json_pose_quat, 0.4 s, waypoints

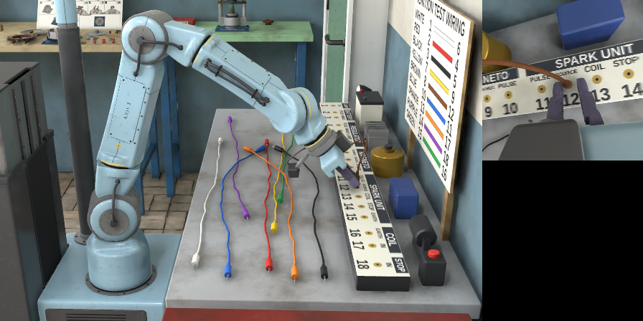R 583 -57 51, 66 -1 -75, -1 -100 0, 21. Base. Camera 412 -1302 597, -5 92 -38, 100 4 -1
{"arm": {"position": [0.583, -0.057, 0.051], "rotation": [0.004, 0.935, -0.005, 0.354], "gripper": 0.021}, "base": [0.000, 0.000, 0.000]}

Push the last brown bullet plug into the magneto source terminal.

{"arm": {"position": [0.513, -0.044, 0.129], "rotation": [-0.027, 0.950, -0.069, 0.304]}}
